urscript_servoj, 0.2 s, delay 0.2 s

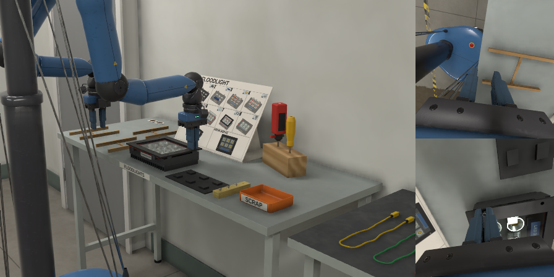R joints -17 2 91 0 -93 -87, 432 -107 74, 0 0 -100, -97 -25 0, 8. L joints 8 -43 127 0 -84 -83, 170 230 98, 0 0 -100, 97 25 0, 28. Torso joints 816. Base. Camera -240 -1707 557, 40 88 -26, 91 -41 0
servoj([-0.2998, 0.0342, 1.5841, 0.0010, -1.6191, -1.5224]) # right
rq_move(234) # right
servoj([0.1426, -0.7562, 2.2245, -0.0048, -1.4665, -1.4567]) # left
rq_move(178) # left
set_torso([0.816])
set_base([0.000, 0.000, 0.0000])

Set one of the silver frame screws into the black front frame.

servoj([-0.3000, 0.0334, 1.5828, 0.0010, -1.6163, -1.5222]) # right
rq_move(193) # right
